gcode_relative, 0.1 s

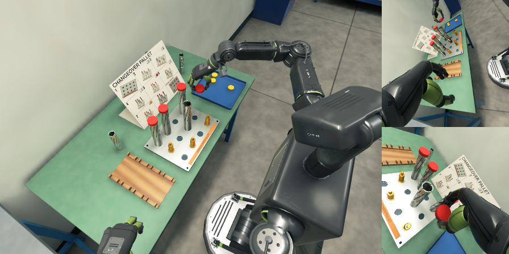R 518 -281 251, 0 -1 -100, 88 48 -1, 39, tips 15 19 124, 24 72 125, 5 73 125, -10 43 56, -22 42 51. L 353 387 336, 0 0 -100, -42 91 -1, 52, tips 15 -14 124, 24 -80 125, 6 -80 125, -10 -40 66, -22 -39 59. Base. Camera 194 352 977, 28 -48 -83, -86 -50 0

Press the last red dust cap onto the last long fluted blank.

T1 G91 G1 X3.4 Y22.1 Z6.4 A-0.2 B0.2 C1.3 S23.6
T2 G91 G1 X0.0 Y0.0 Z0.0 A0.0 B0.0 C0.0 S52.0
